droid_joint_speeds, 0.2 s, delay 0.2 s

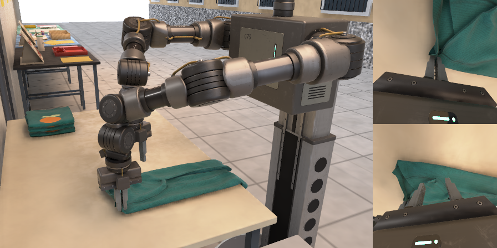R joints 94 7 -114 85 -64 8 55, 539 -64 80, -1 5 -100, -92 -40 -1, 50. L joints 85 -5 -117 44 -67 15 51, 629 75 25, 0 0 -100, -100 3 0, 4. Torso joints 750. Base. Camera 825 864 583, -42 -83 -36, -90 44 1

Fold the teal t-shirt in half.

[-0.15, -0.39, -0.17, -1.23, -0.12, 0.44, -0.11, 0.54, 0.00, 0.00, 0.00, 0.00, 0.00, 0.00, 0.00, 1.00, 0.000, 0.000, 0.000, 0.00]
